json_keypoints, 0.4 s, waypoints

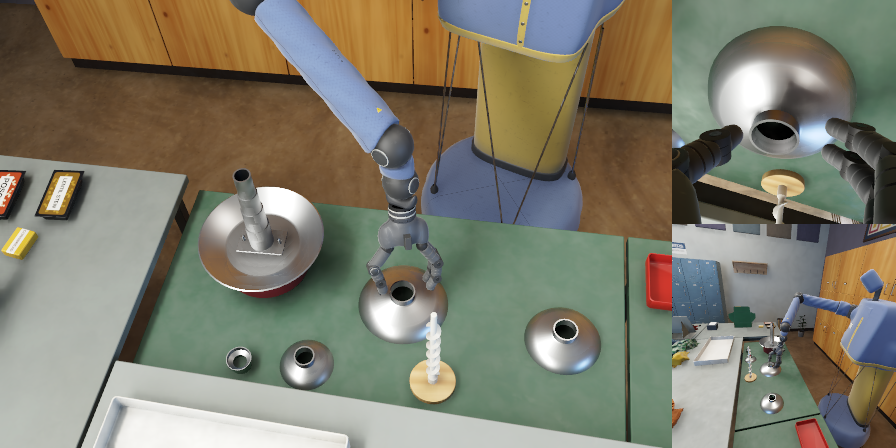R 813 59 72, 32 20 -93, -65 75 -7, 86, tips 0 -55 176, 15 53 178, -15 53 178. Base. Camera 1595 496 1560, -46 -36 -81, -50 86 -10
{"arm": {"points": [774.4, 35.9, 182.7, 847.8, 19.8, 75.3, 778.6, 99.2, 68.0], "thumb": [0.0, -55.1, 176.1], "index": [15.2, 53.0, 178.0], "middle": [-15.2, 53.0, 177.8]}, "base": [0.0, 0.0, 0.000]}

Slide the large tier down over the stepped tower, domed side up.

{"arm": {"points": [773.9, 35.6, 166.4, 847.4, 21.2, 59.4, 779.2, 98.1, 51.9], "thumb": [0.0, -52.2, 176.1], "index": [15.2, 49.9, 178.0], "middle": [-15.2, 50.7, 177.8]}, "base": [0.0, -0.1, 0.000]}
